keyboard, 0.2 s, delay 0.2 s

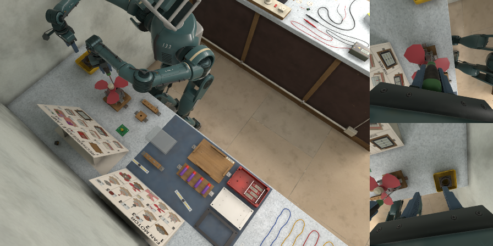R -603 1131 934, 0 100 -1, -76 1 65, 56. L -417 1175 818, 0 100 0, 92 0 39, 29. Base. Camera 1422, 0 92 40, 100 0 0

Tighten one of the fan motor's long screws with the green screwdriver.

L> a1 r11 s1 q7 x28
